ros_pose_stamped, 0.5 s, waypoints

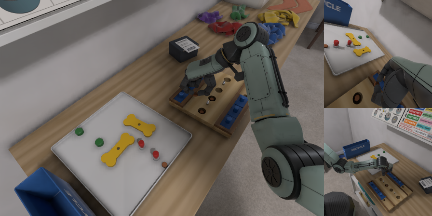R 614 -298 88, 0 1 -100, 86 52 0, 3, tips 22 39 129, 24 69 131, 8 52 83, -13 50 74. Base. Camera 362 101 573, 47 -42 -78, -69 -72 -3
pose: {position: {x: 0.6140, y: -0.2982, z: 0.0877}, orientation: {x: -0.491, y: -0.871, z: -0.003, w: 0.003}}
gripper: {position: 0.0027}
thumb: {thumb_x: 0.0220, thumb_y: 0.0390, thumb_z: 0.1292}
index: {index_x: 0.0242, index_y: 0.0694, index_z: 0.1312}
middle: {middle_x: 0.0078, middle_y: 0.0521, middle_z: 0.0831}
ring: {ring_x: -0.0134, ring_y: 0.0497, ring_z: 0.0737}
base: {forward: 0.0000, left: 0.0000, turn_left: 0.000}

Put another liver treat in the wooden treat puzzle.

pose: {position: {x: 0.5933, y: -0.4300, z: 0.0740}, orientation: {x: -0.593, y: -0.805, z: -0.002, w: 0.000}}
gripper: {position: 0.0000}
thumb: {thumb_x: 0.0223, thumb_y: 0.0419, thumb_z: 0.1279}
index: {index_x: 0.0243, index_y: 0.0670, index_z: 0.1301}
middle: {middle_x: 0.0077, middle_y: 0.0521, middle_z: 0.0830}
ring: {ring_x: -0.0133, ring_y: 0.0495, ring_z: 0.0743}
base: {forward: 0.0002, left: 0.0000, turn_left: 0.000}
